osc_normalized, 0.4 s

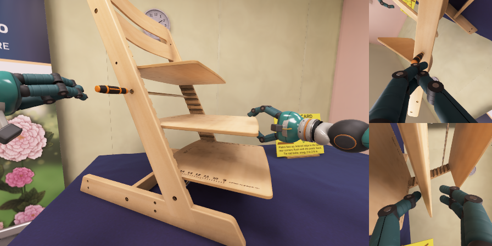R 706 -285 295, 90 45 2, -1 -2 100, 36, tips 0 -27 146, 12 26 146, -12 26 147. L 560 215 377, 85 -52 3, 45 71 -54, 0, tips 0 -26 140, 12 -13 151, -12 -10 149. Base. Head -4 8. Camera 200 -7 361, 99 -7 -13, -7 -100 0

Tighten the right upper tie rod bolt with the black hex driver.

[0.000, 0.000, 0.000, 0.000, 0.000, 0.000, 0.68, 0.000, 0.049, 0.000, 0.000, -0.043, 0.002, 0.000, -0.039, 0.000, 0.000, 0.000, 0.000, 0.000, 0.000, 0.000, 1.00, 0.000, 0.000, 0.000, 0.000, 0.000, 0.013, 0.000, 0.000, 0.000, 0.000, 0.000, 0.000, 0.000, 0.000]
